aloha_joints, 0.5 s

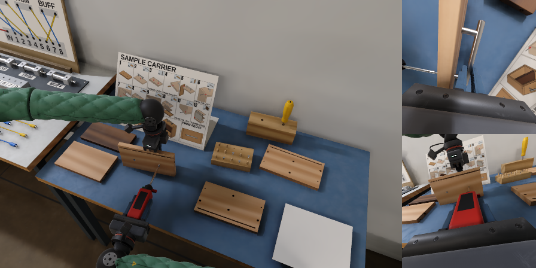R joints 38 20 -99 118 -52 -95 -92, 523 128 63, 99 11 -6, 11 -99 0, 42. L joints 73 44 -92 106 75 -79 161, 719 173 63, -2 -1 -100, 99 14 -2, 11. Torso joints 754. Base. Camera 181 -216 931, 60 24 -76, 37 -93 0
[1.266, 0.775, -1.612, 1.849, 1.303, -1.385, 2.811, 0.10, 0.670, 0.346, -1.725, 2.068, -0.910, -1.661, -1.604, 0.38, 0.754, 0.000, 0.000, 0.000]

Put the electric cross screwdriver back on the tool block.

[1.265, 0.774, -1.613, 1.851, 1.314, -1.389, 2.802, 0.00, 0.675, 0.346, -1.720, 2.061, -0.906, -1.655, -1.601, 0.29, 0.754, 0.000, 0.000, 0.000]
